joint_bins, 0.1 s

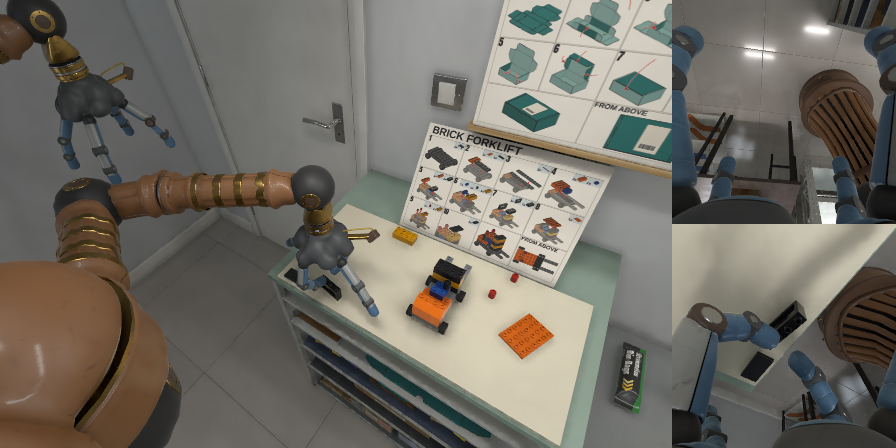R joints -23 83 96 132 100 91 -47, 408 -511 74, 0 0 -100, -45 89 0, 21, tips 0 -20 163, 146 0 157, 0 20 163, -146 0 157. L joints 3 104 -85 63 -80 101 -28, 745 -119 335, 0 0 -100, 0 -100 0, 195, tips 0 110 179, 110 0 179, 0 -110 179, -110 0 179. Torso joints 306. Base. Camera -73 -448 748, 69 -14 -71, -29 -95 -9

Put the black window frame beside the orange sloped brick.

128 127 131 127 131 127 130 27 128 128 128 128 128 128 128 128 128 128 128 128 128 128 128 128 128 128 128 255 128 128 128 128 128 128 128 128 128 128 128 128 128 128 128 128
